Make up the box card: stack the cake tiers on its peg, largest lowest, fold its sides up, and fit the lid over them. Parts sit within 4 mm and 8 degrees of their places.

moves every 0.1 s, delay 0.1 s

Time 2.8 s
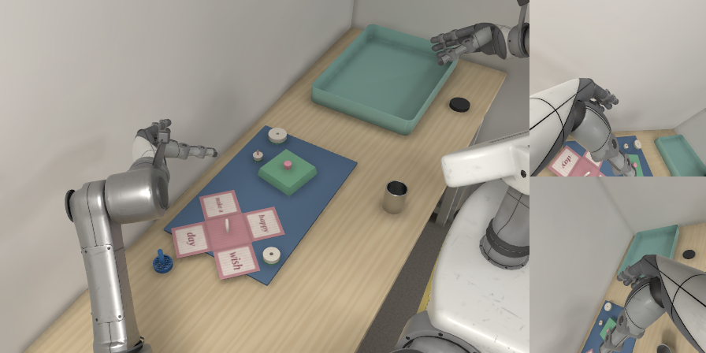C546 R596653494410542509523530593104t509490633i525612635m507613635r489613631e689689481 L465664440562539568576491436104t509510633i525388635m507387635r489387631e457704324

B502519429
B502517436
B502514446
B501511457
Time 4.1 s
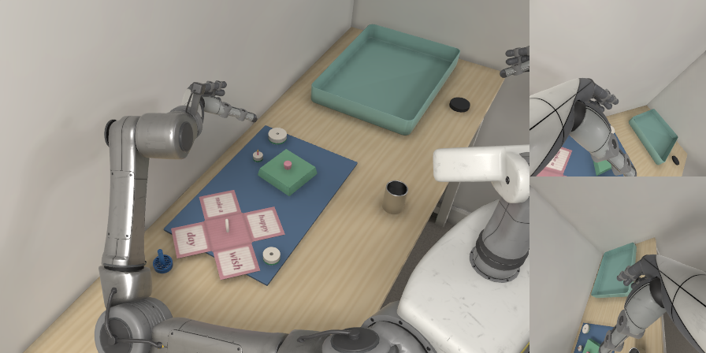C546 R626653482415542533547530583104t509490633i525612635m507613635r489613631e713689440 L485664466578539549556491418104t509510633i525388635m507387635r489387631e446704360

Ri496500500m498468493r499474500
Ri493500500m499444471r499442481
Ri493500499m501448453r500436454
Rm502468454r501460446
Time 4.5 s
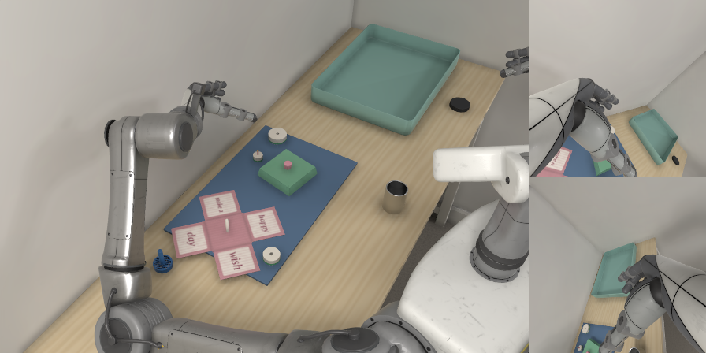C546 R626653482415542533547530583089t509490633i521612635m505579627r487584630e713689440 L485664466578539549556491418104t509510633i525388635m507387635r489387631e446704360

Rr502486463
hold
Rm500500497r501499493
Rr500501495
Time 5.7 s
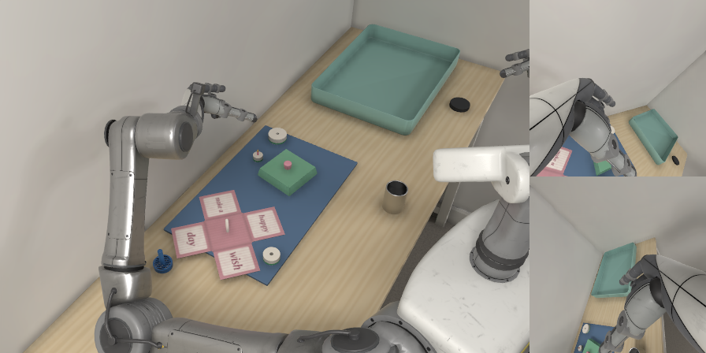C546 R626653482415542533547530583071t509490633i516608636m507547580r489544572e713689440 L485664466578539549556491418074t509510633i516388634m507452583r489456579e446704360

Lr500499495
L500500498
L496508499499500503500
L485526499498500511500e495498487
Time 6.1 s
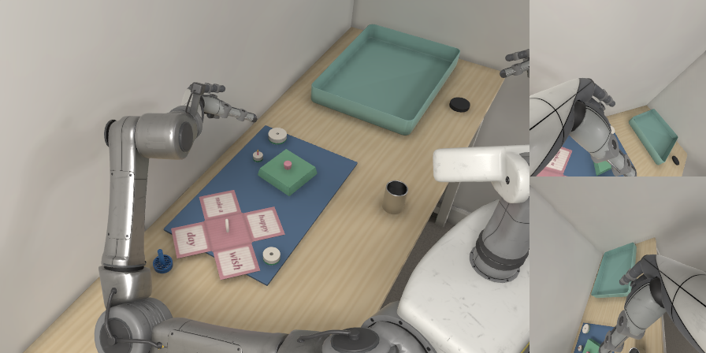C546 R626653482415542533547530583071t509490633i516608636m507547580r489544572e713689440 L485664466578539549556491418074t509510633i516388634m507453580r489457572e446704360

L471550498495501520500e490495474
L455574491491503528500e487493462
L442591481488504533500e487491455
L433598468485506535500e488487451
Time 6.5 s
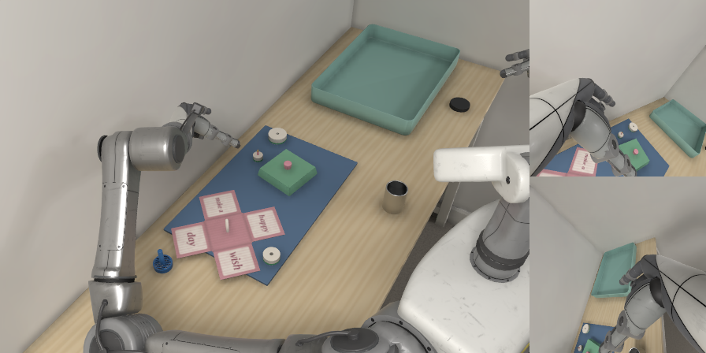C546 R626653482415542533547530583071t509490633i516608636m507547580r489544572e713689440 L474684465566561544556499417074t509510633i516388634m507453580r489456571e442702350

L431595456483508534500e491486452
L436584450483509529500e494487457
L449564454486507522500e497490467
L467539467490505514500e498491480
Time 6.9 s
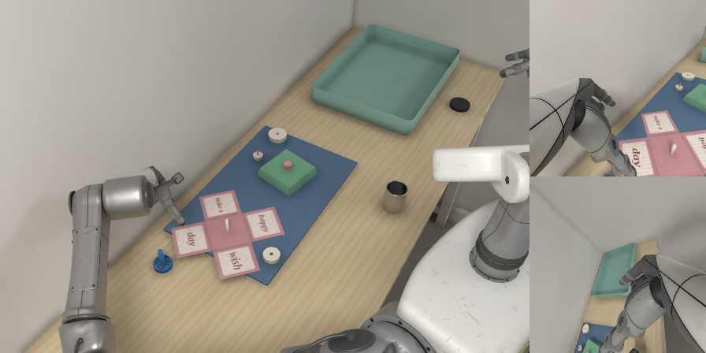C546 R626653482415542533547530583071t509490633i516608636m507547580r489544572e713689440 L445724448534592521545503411074t509510633i516388634m507453580r489456571e439697330

L486516483
L497503495498501502500
hold
hold
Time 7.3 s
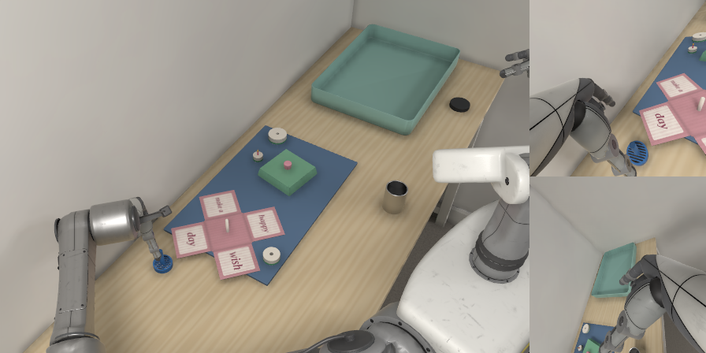C546 R626653482415542533547530583071t509490633i516608636m507547580r489544572e713689440 L436735438523597511541501409074t509510633i516388634m507453580r489456571e438695324

hold
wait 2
L501498499
hold
hold
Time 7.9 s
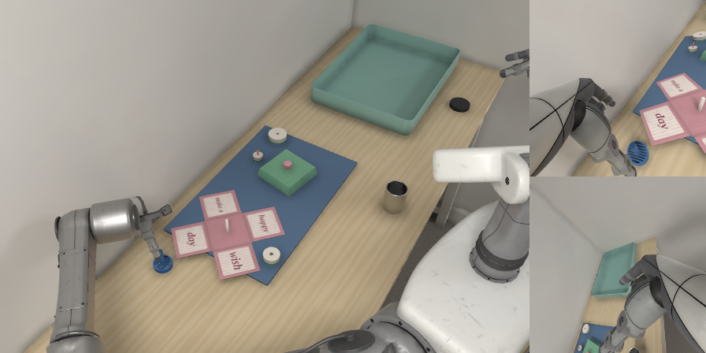C546 R626653482415542533547530583071t509490633i516608636m507547580r489544572e713689440 L436735438523597510541500409074t509510633i516388634m507453580r489456571e438695324

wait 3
R498500498500499501500
R494500498499498503500
R489500497497496505500
R484500496495494508500
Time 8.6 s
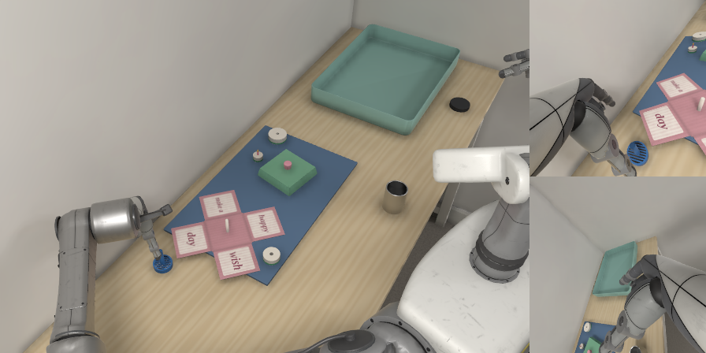C546 R624653482414540532546531583071t509490633i516608636m507547580r489544572e713689440 L436735438523597510541500409074t509510633i516388634m507453580r489456571e438695324

R480501495494492511500
R476500493492491514500 L501499499
R471499491489489516500
R468497489487488519500
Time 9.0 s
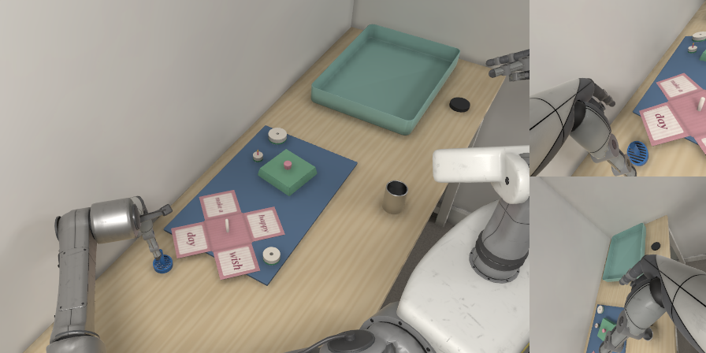C546 R616653479406529520531544584071t509490633i516608636m507547580r489544572e711691443 L436735438523597510541500409074t509510633i516388634m507453580r489456571e438695324

R466494488484487522500
R466491486480486524500e489514516
R466487485476485526500e486515519
R467483485472485527500e486514519
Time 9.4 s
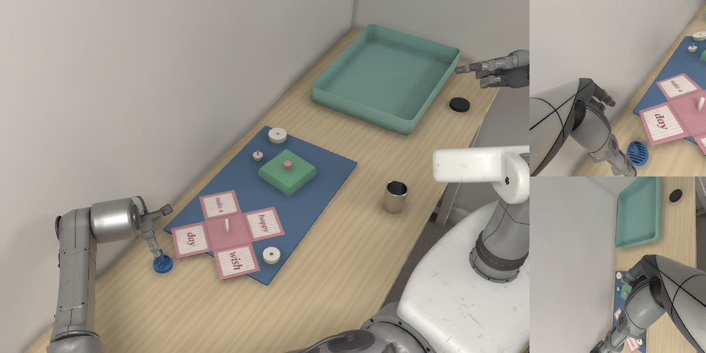C546 R601650474400502498500568574071t509490633i516608636m507547580r489544572e708695448 L436735438522597510541500409074t509510633i516388634m507453580r489456571e438695324

R469480487468484528500e484514519
R472477490464484528500e483515520
R475474497459485528500e481514521
R477474504454485527500e479515522
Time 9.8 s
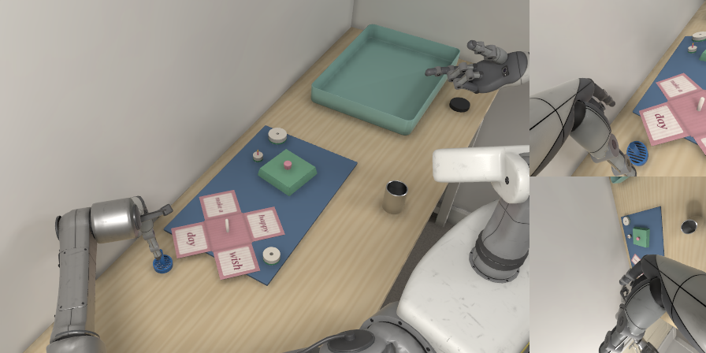C546 R588641468409461486458585533071t509490633i516608636m507547580r489544572e702701456 L436735438522597510541500409074t509510633i516388634m507453580r489456571e438695324

R478476513451485525500
R478480523446486523500
R476487534442486520500
R472496543438487517500
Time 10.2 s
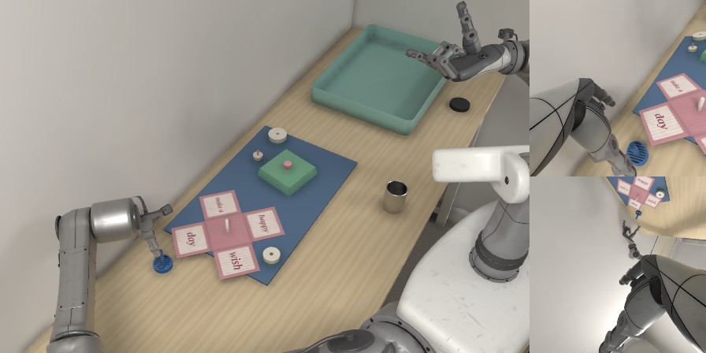C546 R579629475430430510431564466071t509490633i516608636m507547580r489544572e693705465 L436735438522597510541500409074t509510633i516388634m507453580r489456571e438695324

R466506550435487514500
R459516554432486511500
R451526555429485509500
R444535552428485507500
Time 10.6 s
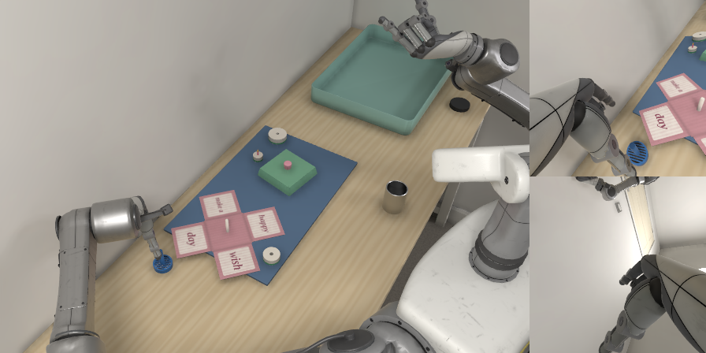C546 R566632497436449557436494423071t509490633i516608636m507547580r489544572e681709475 L436735438522597510541500409074t509510633i516388634m507453580r489456571e438695324

R438542544428486505500e455499530
R433548535429487504500e455493529
R432552526430491502500e456489527
R434555518434495499500e455485525
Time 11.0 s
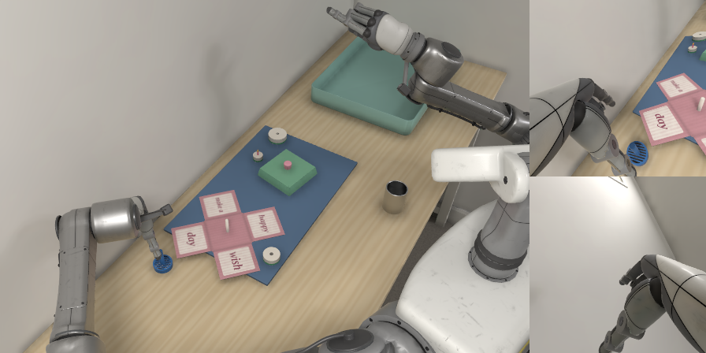C546 R539651517424511564453423458071t509490633i516608636m507547580r489544572e663710487 L436735438522597510541500409074t509510633i516388634m507453580r489456571e438695324

R437558511438499497500e456481523
R443559506442504496500e458477521
R451559503447509494500e460476518
R461557502452513492500e460472516
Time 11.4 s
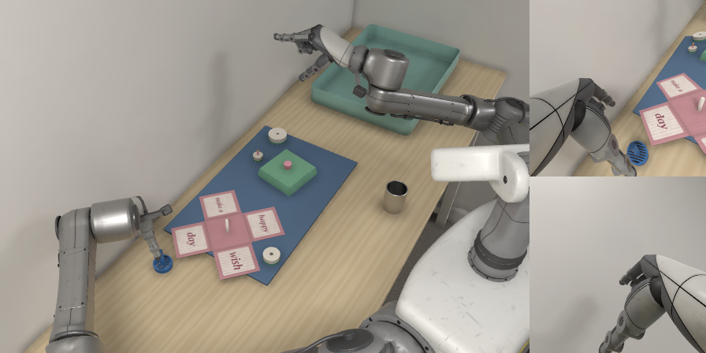C546 R513677521423558529451419533071t509490633i516608636m507547580r489544572e645703496 L436735438522597510541500409074t509510633i516388634m507453580r489456571e438695324

R470554502458517491500e464472513
R479550504464521491500e465470511
R487546506470523491500e466469509
R495541508476524491500e471472506
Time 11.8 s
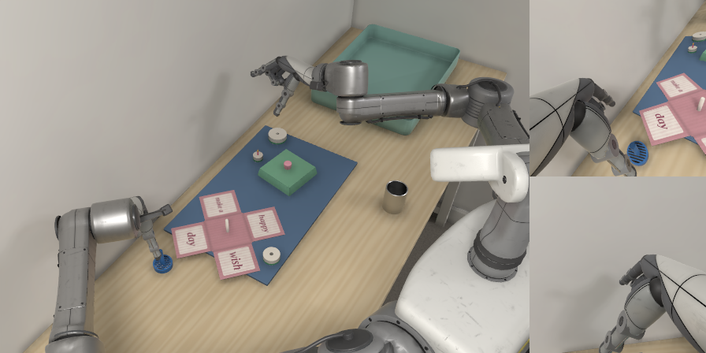C546 R499701522434575502458461582071t509490633i516608636m507547580r489544572e631692502 L436735438522597510541500409074t509510633i516388634m507453580r489456571e438695324

R502534510481525492500e474474504
R508527512486525493500e476473503
R511522513489524493500e477477502
R512516513493521494500e480479501
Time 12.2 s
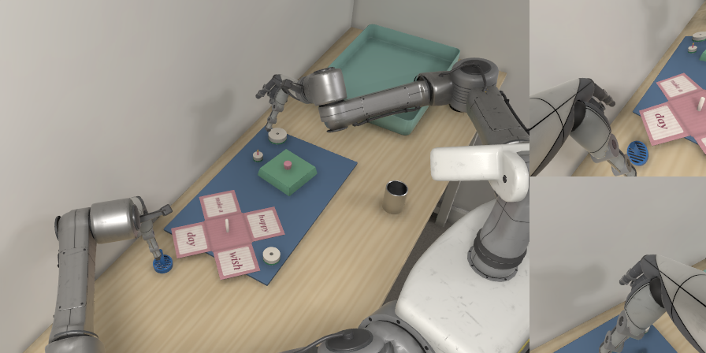C546 R499717526443582500489491599071t509490633i516608636m507547580r489544572e621681504 L436735438523597510541500409074t509510633i516388634m507453580r489456571e438695323

R513512512495519495500e483481500 Le500500503
R514508511497517496500e487485500
R513505509498514497500e488487499
R510503507499511497500e489490499
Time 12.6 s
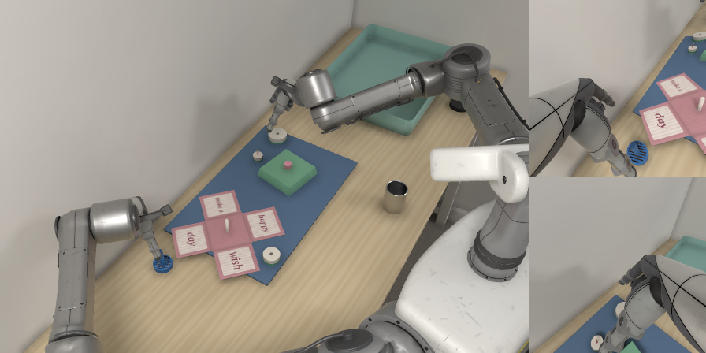C546 R505723532450586508517500599071t509490633i516608636m507547580r489544572e615673504 L436735438523597510541500409074t509510633i516388634m507453580r489456571e438695323

R507501505500507498500e491493499
R504500502500504499500
hold
hold
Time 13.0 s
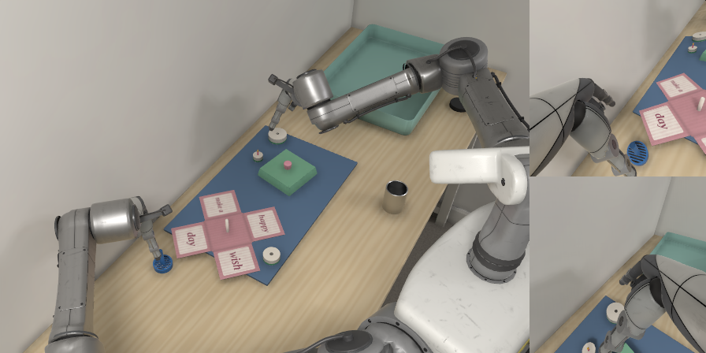C546 R508724535453587513528500596071t509490633i516608636m507547580r489544572e613670503 L436735438523597510541500409074t509510633i516388634m507453580r489456571e438695323

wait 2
R502499500
R502499499
R502498499
hold
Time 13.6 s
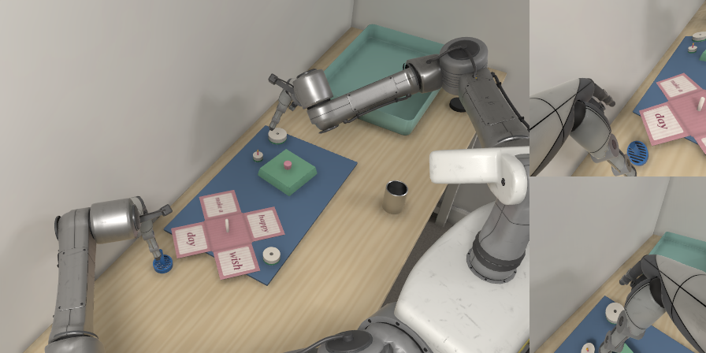C546 R508724535453587513528500596071t509490633i516608636m507547580r489544572e613670503 L436735438523597510541500409074t509510633i516388634m507453580r489456571e438695323

hold
hold
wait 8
R503507504t501505501i500499500
R505516509t501508501i500496500
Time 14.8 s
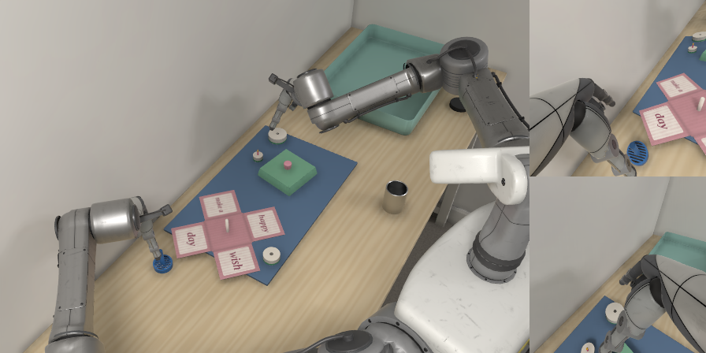C546 R508724535453587513528500596071t509490633i516608636m507547580r489544572e613670503 L436735438523597510541500409074t509510633i516388634m507453580r489456571e438695323

R507523514t502511501i500494500
R508525515t502510500i500496499
R508525516t501503500i500499498e501513501
R507525515t500502500e499512500
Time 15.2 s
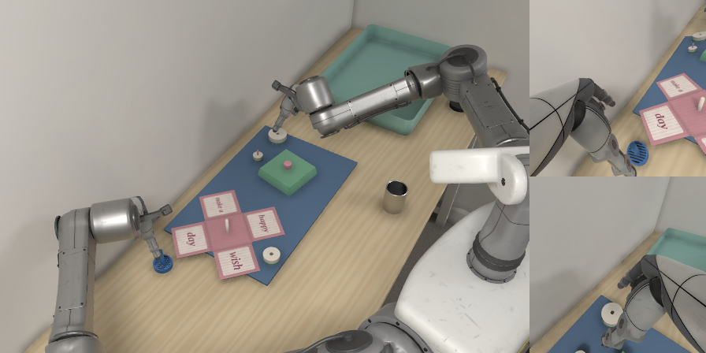C546 R511734540454588513528500596054t511503634i516598638m507547580r489544572e615675504 L436735438523597510541500409074t509510633i516388634m507453580r489456571e438695323

R506521513t500505500i500503500
R506518510t501520499i500488501m500500497r500500497
R504510505t500500499i500498500m500499500r500499500
R502502501501500500500t499496500i500502499m500500501r500500501
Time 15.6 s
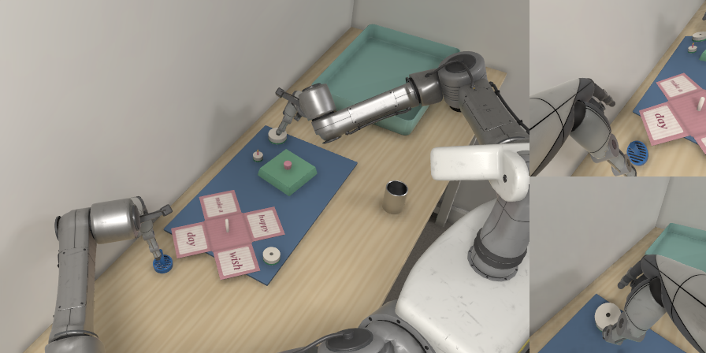C546 R513743546454588513528500596041t512513634i516593637m507547579r489544570e616679504 L436735438523597510541500409074t509510633i516388634m507453580r489456571e438694323

Rt499494500i500506499m500500501r500500501
Rt499496500i500502499
hold
hold
hold
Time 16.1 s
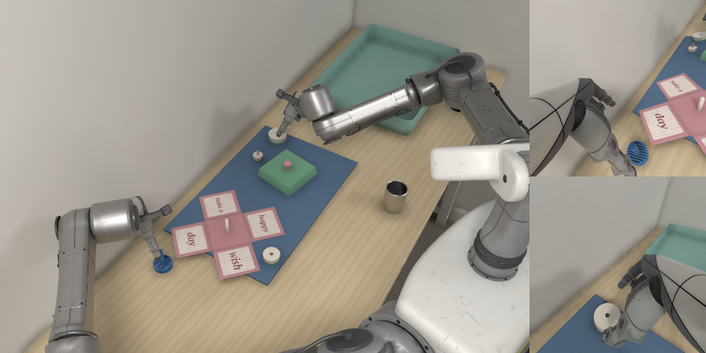C546 R513743546454588514528500596052t511504634i516597635m507547580r489543571e616680504 L436735438523597510541500409074t509510633i516388634m507453580r489456571e438694323

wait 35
R497506500t500501500i500498500 Lt500496501i500507502
R495513501t501504500i500495500 Lt501493501i500510502
R494516502i500495500 Lt502490501i500513501
R496516501t501504500i500495500 Lt502490500i500511500
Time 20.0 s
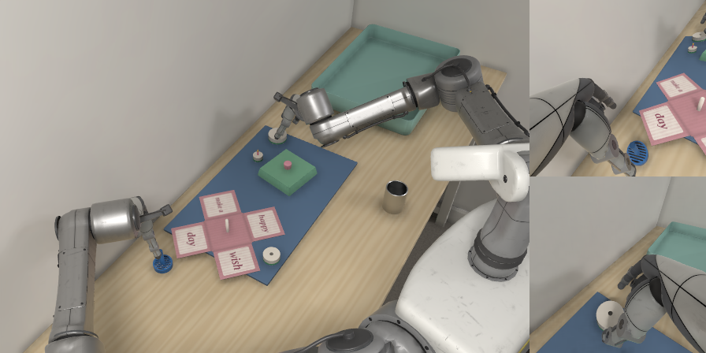C546 R511747546454588514528500596048t511506634i516594635m507547580r489543571e614681503 L436735438523597510541500409064t510505634i516396636m507453580r489456571e438694323

R498515500t501504500i500495500 Lt502491499i500510497
R499514500t501504500i500495500 Lt502491497i500509494
R500513500t501504500i500495500e493507499 Lt502491494i500510491
R500511499t501503500i500495500 Lt502490492i500509491
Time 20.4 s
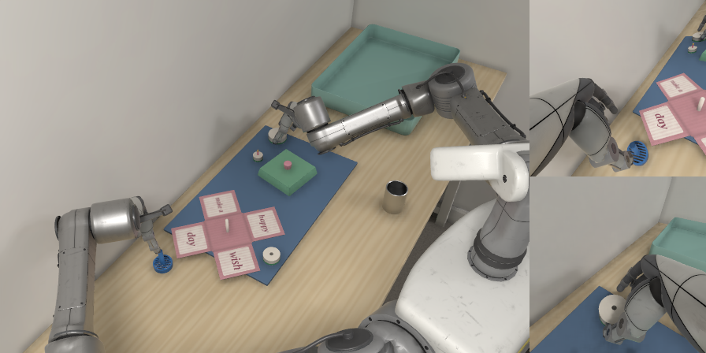C546 R510753547454588514528500596040t512511634i516588635m507547580r489543571e612686503 L436735438523597510541500409045t512492632i516410631m507453580r489456571e438694323

Rt501503500i500495500 Lt502490491i500509494
Ri500495500 Lt502490494i501509497
Rt501503500i500495500 Lt502490497i501503499
R501499500i500495500 Lt501493499i500503500
